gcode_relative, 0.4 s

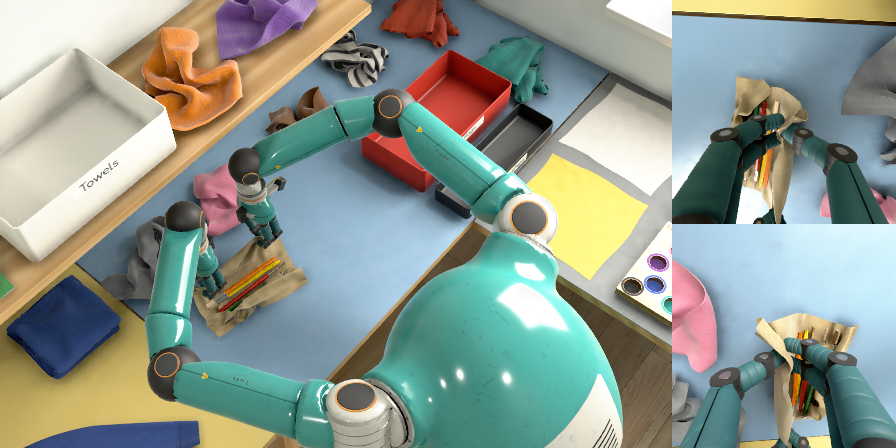R 579 -25 72, -3 1 -100, -100 1 3, 0, tips 0 -5 143, 12 6 144, -12 6 145. L 584 136 70, -2 0 -100, 100 -1 -2, 0, tips 0 5 143, 12 -8 145, -12 -8 145. Base. Camera -264 627 1614, 39 -41 -82, -76 -65 -4

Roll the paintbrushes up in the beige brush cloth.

T1 G91 G1 X-17.7 Y-0.2 Z19.3
T2 G91 G1 X-17.2 Y0.3 Z19.9 A0.0 B0.0 C0.0 S0.1
